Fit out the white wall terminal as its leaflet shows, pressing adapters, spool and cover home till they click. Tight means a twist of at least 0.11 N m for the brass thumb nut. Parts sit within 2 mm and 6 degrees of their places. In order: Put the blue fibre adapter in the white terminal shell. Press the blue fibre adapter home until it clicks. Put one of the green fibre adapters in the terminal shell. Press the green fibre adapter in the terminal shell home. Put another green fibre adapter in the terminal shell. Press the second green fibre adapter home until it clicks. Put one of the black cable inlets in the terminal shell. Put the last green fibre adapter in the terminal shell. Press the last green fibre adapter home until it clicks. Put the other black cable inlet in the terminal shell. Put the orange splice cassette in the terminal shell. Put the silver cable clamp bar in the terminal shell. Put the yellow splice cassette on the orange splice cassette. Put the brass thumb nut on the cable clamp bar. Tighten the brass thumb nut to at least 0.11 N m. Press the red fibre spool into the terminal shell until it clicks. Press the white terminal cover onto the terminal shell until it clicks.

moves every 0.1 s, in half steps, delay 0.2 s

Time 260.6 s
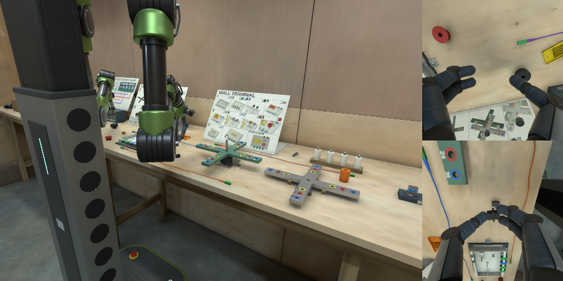C519 R466580498500600500450500413015t500483645i512515646m488517647e464557405 L349577593500600500440500580054t500536634i512465635m488465636e370559502

R436504621493502507500
R429504626495504506500
R423504620496504505500
R415504616498504504500
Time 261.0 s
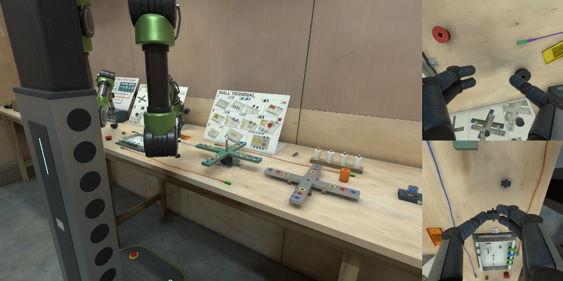C519 R457581516496600496449494414015t500483645i512515646m488517647e462559428 L349577593500600500440500580054t500536634i512465635m488465636e370559502

R409506610500504500500
R404510607502504499500
R401522599503506498500
R402534591505506497500
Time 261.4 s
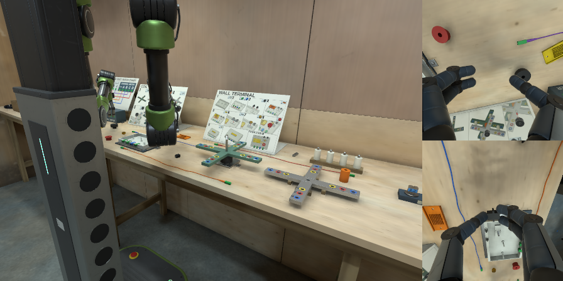C519 R445582533494600494448492415015t500483645i512515646m488517647e458558444 L349577593500600500440500580054t500536634i512465635m488465636e370559502

R419540569505504497500
R443540547505502497500
R467530523
hold
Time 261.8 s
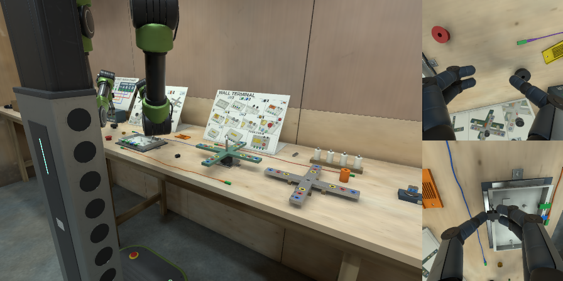C519 R428588550497600495445494417015t500483645i512515646m488517647e449553461 L349577593500600500440500580054t500536634i512465635m488465636e370559502

hold
hold
L500498497
hold
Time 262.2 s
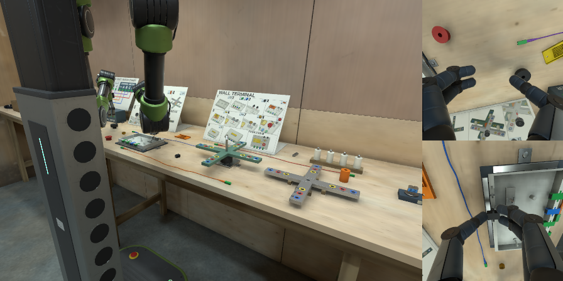C519 R425591552497600496445496417015t500483645i512515646m488517647e449552462 L349577593500600500440500580054t500536634i512465635m488465636e370559502

R500504500m500493497
R497512502502498499500
R497516502i500498500
R496516501t500503500i500499500m500495499
R499512498
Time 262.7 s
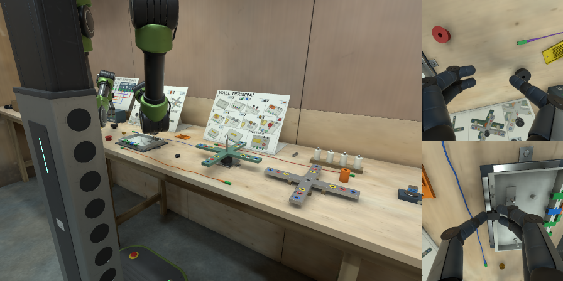C519 R425591553497600497445496417015t500483645i512515646m488516646e449552462 L349577593500600500440500580054t500536634i512465635m488465636e370559502

R500508497t500503499
Rm500495498
R500504497
hold
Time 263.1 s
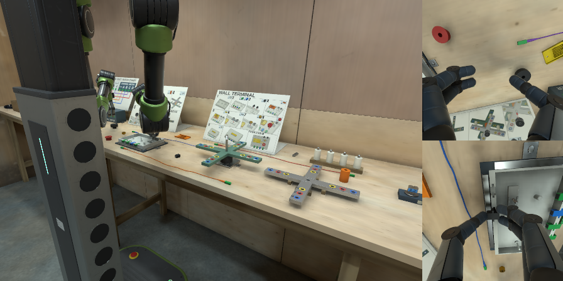C519 R424594553498600497445496416015t500483646i512514647m488516647e449552461 L349577593500600500440500580054t500536634i512465635m488465636e370559502

R500502497t500504499
Ri500499499m500494498
Rt500505498
hold
R501498494t500505499
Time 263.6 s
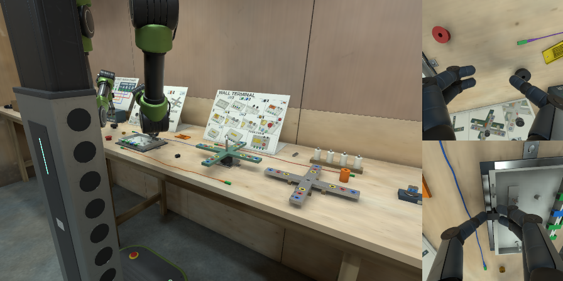C519 R424594553498600497445496416015t500483645i512514646m488516646e449552461 L349577593500600500440500580054t500536634i512465635m488465636e370559502

R500496493i500498500
hold
Rt500503499i500499500m500495499
R499500496
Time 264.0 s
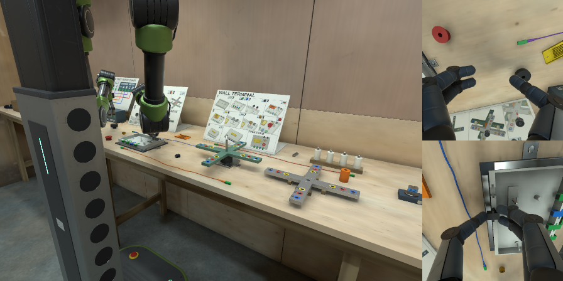C519 R424594553498600497445496416015t500483646i512514646m488516646e449552461 L349577593500600500440500580054t500536634i512465635m488465636e370559502

R499502498
R499504498
R500504497
hold
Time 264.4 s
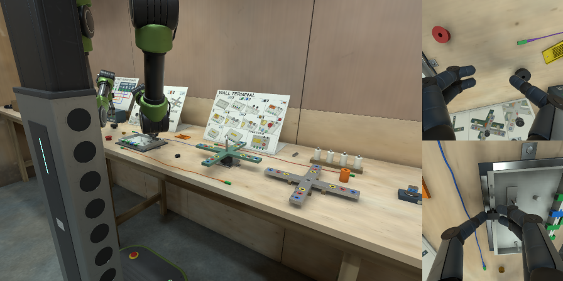C519 R424594552498600497445496416015t500483646i512514646m488517647e449552461 L349577593500600500440500580054t500536634i512465635m488465636e370559502

hold
hold
hold
R500504497
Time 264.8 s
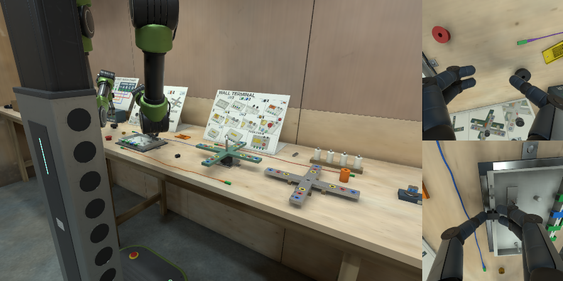C519 R424595552498600497445496416015t500483646i512514647m488517647e449553461 L349577593500600500440500580054t500536634i512465635m488465636e370559502

R502510499
R502516499
R502516499
hold
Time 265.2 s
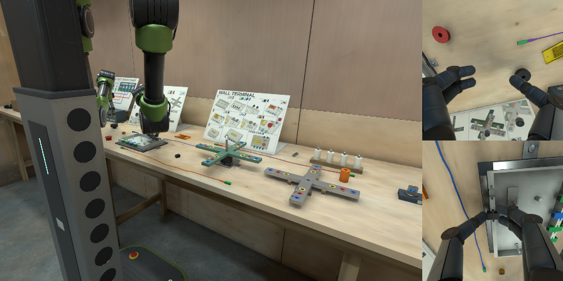C519 R424596552498600497445496416015t500483645i512514647m488517647e449553461 L349577593500600500440500580054t500536634i512465635m488465636e370559502

R499504498
Rt500504499
Rm500494498
Rt500505499
hold
Rt500502499m500497499
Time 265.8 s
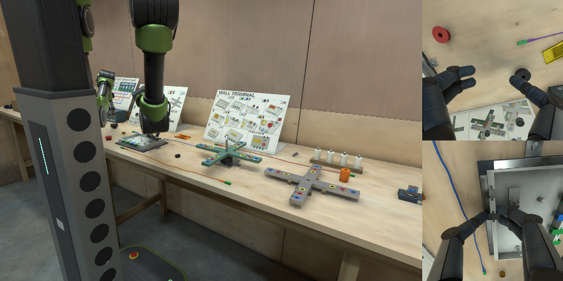C519 R424597553498600497445496416016t500482646i512515647m488517647e449553461 L349577593500600500440500580054t500536634i512465635m488465636e370559502

R500500497t500499500i500499500m500500501
Rt500498500i500502500m500501500
Rt500497500i500503500m500503500
R500494497t500496500i500505500m500504500
R500486497i500505500m500504500
R500474497i500505501
R500464497t500499500
R500456497i500502500
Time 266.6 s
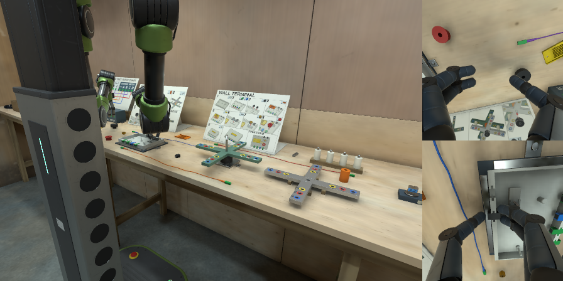C519 R424596553498600497445496416024t500478646i512519646m488521647e449553461 L349577593500600500440500580054t500536634i512465635m488465636e370559502

R500450497
R517448483498500501500t500496500i500504500m500503500
R546450458496504505500i500504500
R575460433495506506500
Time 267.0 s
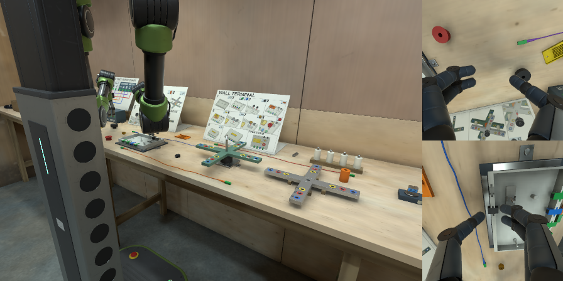C519 R424589552498600497445496416027t500478646i512521647m488522647e449552461 L349577593500600500440500580054t500536634i512465635m488465636e370559502

R592474416495508506500
R597484405495508506500
R595492399496508505500
R590496395498508504500
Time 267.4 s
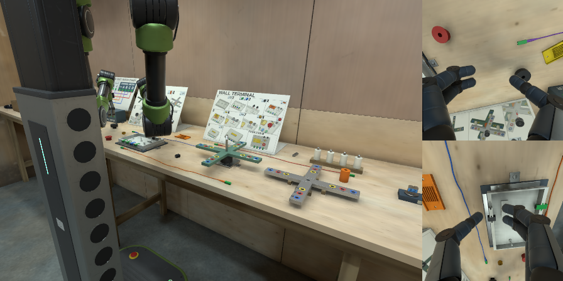C519 R436583542494600495443493418033t500474646i512525647m488525647e455556452 L349577593500600500440500580054t500536634i512465635m488465636e370559502

R584498390498508501500
R576500385499508498500
R568504381502508496500
R562516380503510493500
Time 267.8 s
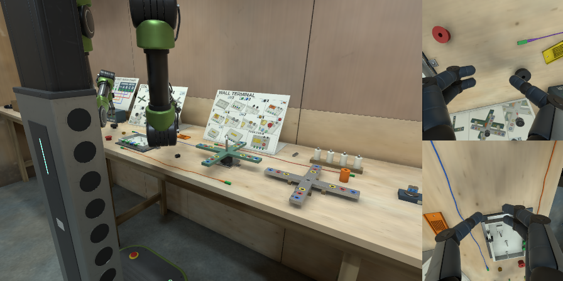C519 R451583525492599494439490421034t500474646i512525647m488525647e461559434 L349577593500600500440500580054t500536634i512465635m488465636e370559502

R555534383504510492500
R545546397501508492500
R531548419501506492500
R519538447
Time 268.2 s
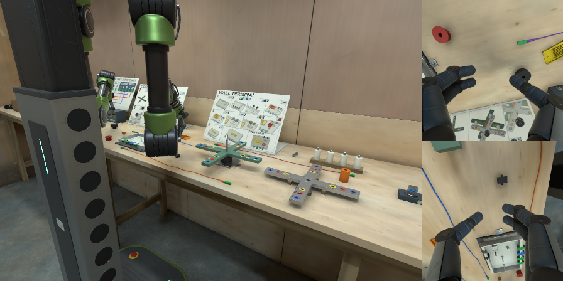C519 R461586506494600497435494424034t500474646i512525647m488525647e465558412 L349577593500600500440500580054t500536634i512465635m488465636e370559502

R508524473500502497500
R504510488
hold
hold
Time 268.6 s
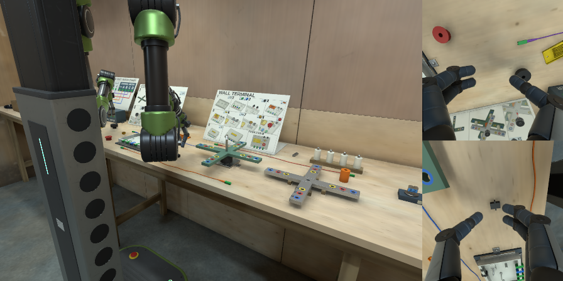C519 R464592498497600497433496426034t500474646i512525647m488525647e466556403 L349577593500600500440500580054t500536634i512465635m488465636e370559502

hold
R497516495500494500500
R493532493500490500500
R493542490500490500500
R495540493
